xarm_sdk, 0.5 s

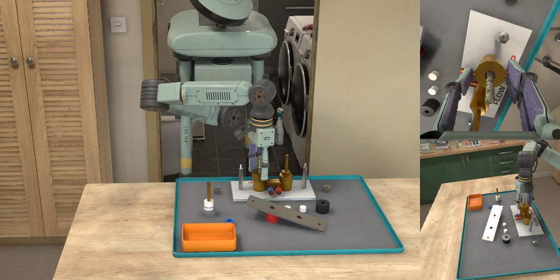R 624 94 81, 0 0 -100, -96 -27 0, 56. Base. Camera 2307 -104 879, -92 2 -38, 3 100 0
arm.set_servo_cartesian([623.9, 93.6, 81.1, -179.9, -0.1, -74.1])
arm.set_gripper_position(400)
base.move(0.0, 0.0, 0.0)

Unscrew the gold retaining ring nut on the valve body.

arm.set_servo_cartesian([623.9, 93.7, 81.1, -179.9, -0.1, -74.1])
arm.set_gripper_position(269)
base.move(0.0, -0.1, 0.0)
